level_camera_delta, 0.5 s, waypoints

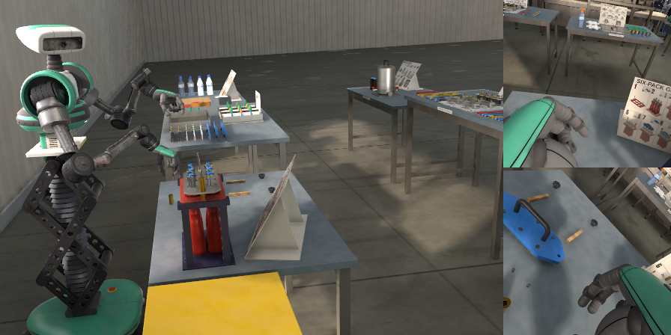R -391 621 2116, 1 100 -2, 94 0 34, 33, tips 15 23 125, 23 70 125, 6 70 125, -10 40 66, -21 39 60. L -351 371 2180, 30 72 -63, -91 0 -42, 32, tips 15 -14 124, 15 -79 126, 6 -43 74, -10 -40 66, -21 -39 60. Base. Camera 799, -2 28 96, 100 5 0

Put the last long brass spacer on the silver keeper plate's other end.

R488570588501494499499t499500500r500500500l500500500 L500500500500500500499t500500500m500499500r500501500l500500500 B500500500
